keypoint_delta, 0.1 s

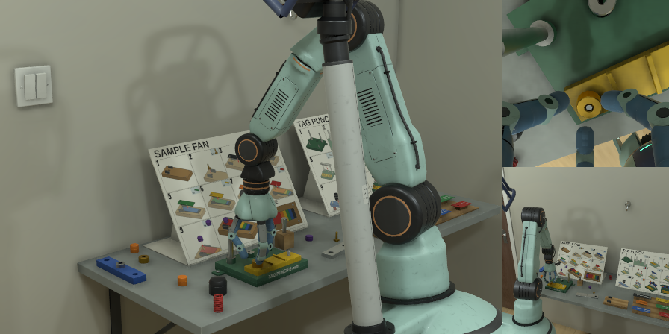R 9 623 1616, -1 100 0, 97 1 -22, 35, tips 0 -25 146, 22 13 147, -22 12 146. Base. Camera 685, 0 25 97, 100 0 0

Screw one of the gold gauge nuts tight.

R500500500494500483506500517t500500500i500500500m499500501
